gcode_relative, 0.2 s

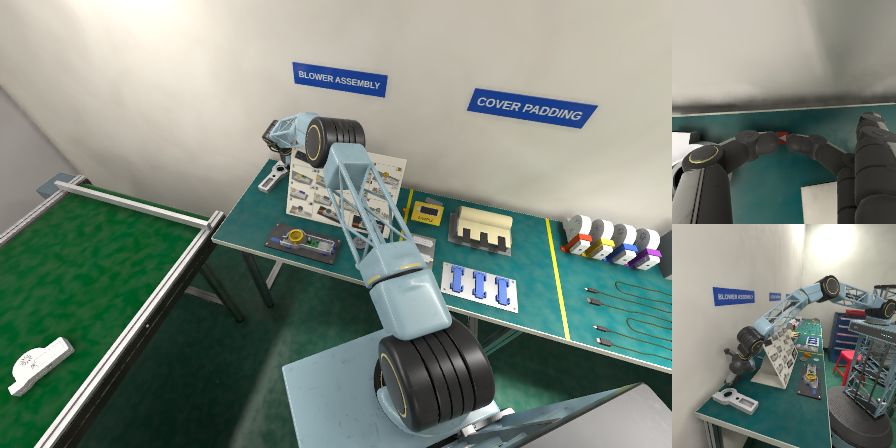R 1020 -27 835, 24 -37 -90, -69 -71 11, 7, tips 0 -18 157, 30 106 172, 0 12 159, -30 110 168. Camera 12 178 1715, 59 -21 -78, -33 -94 0

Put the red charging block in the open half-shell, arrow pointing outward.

G91 G1 X0.0 Y0.0 Z0.0 A0.0 B0.0 C0.0 S0.0
M100 (thumb) 0.0 1.4 -0.8
M100 (index) 0.0 -1.6 0.7
M100 (ring) 0.0 -6.9 4.6
